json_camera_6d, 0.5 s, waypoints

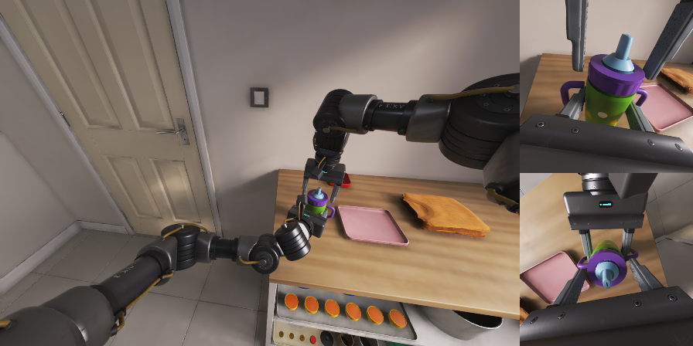R 195 74 580, 0 84 55, -93 -20 31, 80. L 194 126 616, 53 -23 81, 83 31 -46, 64. Base. Camera 524, 0 -83 -55
{"right": {"position": [0.195, 0.074, 0.580], "rotation": [-0.371, 0.509, -0.776, -0.928, -0.205, 0.310], "gripper": 0.080}, "left": {"position": [0.194, 0.126, 0.616], "rotation": [0.143, -0.923, -0.357, 0.834, 0.307, -0.459], "gripper": 0.064}, "base": [0.000, 0.000, 0.000]}

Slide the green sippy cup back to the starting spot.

{"right": {"position": [0.222, 0.026, 0.549], "rotation": [-0.270, 0.650, -0.710, -0.963, -0.196, 0.187], "gripper": 0.080}, "left": {"position": [0.189, 0.114, 0.636], "rotation": [0.135, -0.924, -0.358, 0.852, 0.293, -0.434], "gripper": 0.050}, "base": [0.000, 0.000, 0.000]}
